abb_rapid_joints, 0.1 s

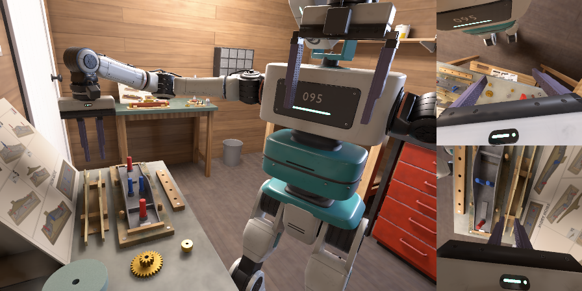R joints 79 62 -61 77 81 -108 122, 494 -463 121, 0 0 -100, 94 -34 0, 26. L joints 142 27 -93 104 140 -98 79, 295 75 336, 0 0 -100, 0 100 0, 128. Torso joints 330. Base. Camera 762 204 422, -73 -58 -36, -64 76 6
T_ROB_R: MoveAbsJ [79.1,62.0,-61.3,77.2,80.5,-107.6,122.1], vmax, fine, tool0;
T_ROB_R: g_MoveTo 26.5;
T_ROB_L: MoveAbsJ [141.7,26.7,-93.4,103.8,139.8,-97.9,79.4], vmax, fine, tool0;
T_ROB_L: g_MoveTo 128.0;
Set_torso [329.9];
Set_base [0.0,0.0,0.0];

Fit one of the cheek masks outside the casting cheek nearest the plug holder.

T_ROB_R: MoveAbsJ [77.9,57.2,-61.4,70.7,77.6,-104.7,124.3], vmax, fine, tool0;
T_ROB_L: MoveAbsJ [141.7,26.6,-93.5,104.0,139.7,-97.7,79.5], vmax, fine, tool0;
Set_torso [331.6];
Set_base [-0.1,0.0,0.0];
